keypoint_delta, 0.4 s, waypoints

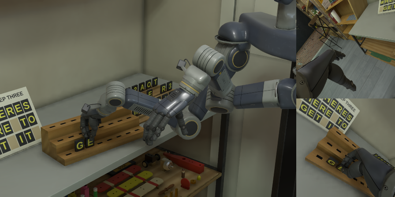R -196 773 1626, -5 100 5, -68 -8 73, 3, tips 15 38 124, 24 56 125, 6 55 125, -10 42 56, -22 42 51. L 62 582 1243, 0 100 0, 91 0 42, 96, tips 15 12 123, 21 -106 124, 4 -106 125, -13 -107 122, -28 -104 102. Base. Camera 843, 1 36 93, 100 -2 0

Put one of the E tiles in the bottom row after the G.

R499502500498500504504500497t500499500i500501500m500501500r500500501l500500500 L500500500 B500500500
